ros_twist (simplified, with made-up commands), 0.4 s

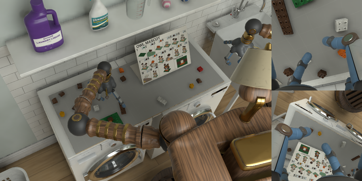R 531 -318 384, 0 0 -100, 0 100 0, 44, tips 0 -32 179, 146 0 158, 0 32 179, -146 0 158. L 652 440 90, -1 0 -100, -63 78 1, 44, tips 0 32 178, 145 0 158, 0 -32 179, -145 0 158. Base. Camera -360 587 1674, 53 -18 -83, -25 -97 5

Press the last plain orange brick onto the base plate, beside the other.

right_twist: {linear: {x: 0.001, y: -0.001, z: -0.001}, angular: {x: 0.00, y: 0.00, z: 0.00}}
right_gripper: {position: 0.043}
right_thumb: {thumb_x: 0.000, thumb_y: 0.000, thumb_z: 0.000}
right_index: {index_x: 0.000, index_y: 0.000, index_z: 0.000}
right_middle: {middle_x: 0.000, middle_y: 0.000, middle_z: 0.000}
right_ring: {ring_x: 0.000, ring_y: 0.000, ring_z: 0.000}
left_twist: {linear: {x: 0.136, y: -0.012, z: -0.050}, angular: {x: 0.00, y: 0.00, z: 0.30}}
left_gripper: {position: 0.044}
left_thumb: {thumb_x: 0.000, thumb_y: 0.000, thumb_z: 0.000}
left_index: {index_x: 0.000, index_y: 0.000, index_z: 0.000}
left_middle: {middle_x: 0.000, middle_y: 0.000, middle_z: 0.000}
left_ring: {ring_x: 0.000, ring_y: 0.000, ring_z: 0.000}
cmd_vel: {linear: {x: 0.000, y: 0.000}, angular: {z: 0.000}}
